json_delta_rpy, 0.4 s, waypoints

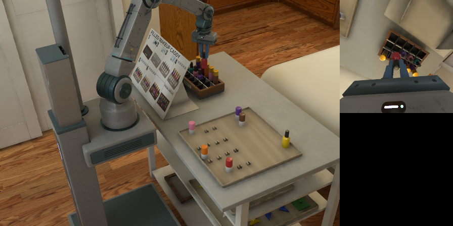R 576 214 196, 0 0 -100, -60 80 0, 15. Camera -311 -1345 1161, 33 74 -59, 90 -44 -5

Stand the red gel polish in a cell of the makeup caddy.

{"arm": {"position": {"x": -0.3, "y": 1.5, "z": -56.3}, "grip": 0.00}}
